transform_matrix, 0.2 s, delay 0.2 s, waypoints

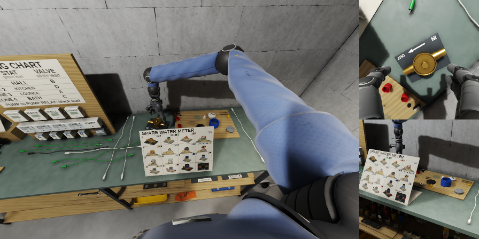R 864 -60 102, 1 1 -100, 89 45 2, 137, tips 0 -81 177, 15 79 178, -15 79 178. Base. Head -16 46. Camera 137 -25 824, 66 -19 -72, -28 -96 0
matrix: -0.447 0.894 0.014 0.864 0.894 0.447 0.007 -0.060 0.000 0.015 -1.000 0.102; gripper: 0.137; thumb: 0.000 -0.081 0.177; index: 0.015 0.079 0.178; middle: -0.015 0.079 0.178
base: 0.000 0.000 0.000
head: -0.279 0.803

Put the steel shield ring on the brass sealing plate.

matrix: -0.442 0.897 0.001 0.831 0.897 0.442 0.000 -0.102 -0.001 0.001 -1.000 0.112; gripper: 0.111; thumb: 0.000 -0.070 0.177; index: 0.015 0.061 0.178; middle: -0.015 0.061 0.179
base: 0.000 0.000 0.001
head: -0.277 0.803
